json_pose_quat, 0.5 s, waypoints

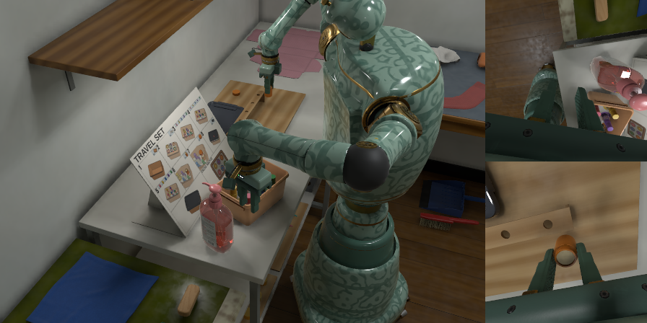R 231 -549 868, 0 0 -100, -50 -87 0, 30. L 433 276 1036, -1 0 -100, 62 -78 -1, 28. Base. Camera 556 1162 1898, -10 -77 -63, -99 14 -2
{"right": {"position": [0.231, -0.549, 0.868], "rotation": [0.002, -0.966, 0.257, -0.001], "gripper": 0.030}, "left": {"position": [0.433, 0.276, 1.036], "rotation": [0.004, -0.944, -0.330, 0.006], "gripper": 0.028}, "base": [0.000, 0.000, 0.000]}

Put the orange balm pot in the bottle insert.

{"right": {"position": [0.270, -0.503, 0.924], "rotation": [0.002, -0.975, 0.223, -0.001], "gripper": 0.001}, "left": {"position": [0.433, 0.277, 1.036]}}
